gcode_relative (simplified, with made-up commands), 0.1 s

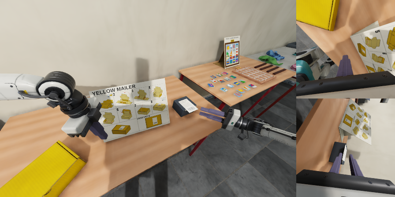R 574 -324 92, 52 84 -16, 9 14 99, 29. L 349 200 173, 0 -14 -99, 100 -1 0, 0. Base. Camera 153 3 573, 74 3 -67, 4 -100 0

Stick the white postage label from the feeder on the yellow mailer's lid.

T1 G91 G1 X5.1 Y8.0 Z-2.4 A0.3 B-0.5 C-0.1 S29.5
